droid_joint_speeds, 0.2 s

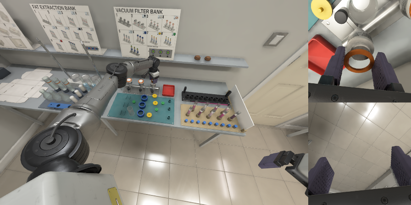R joints 105 37 -86 109 106 -98 74, 464 -138 1199, 0 0 -100, 0 -100 0, 94. L joints 75 53 -92 39 95 -74 -17, 580 619 905, 0 0 -100, 5 100 0, 46. Torso joints 374. Head 55 54. Camera 201 60 1514, 33 48 -81, 82 -57 0

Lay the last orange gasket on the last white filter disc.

[0.00, 0.00, 0.00, -0.01, 0.00, 0.00, -0.01, 0.00, -0.05, 0.06, 0.01, 0.10, -0.01, 0.05, 0.04, 0.53, 0.000, 0.00, 0.00]
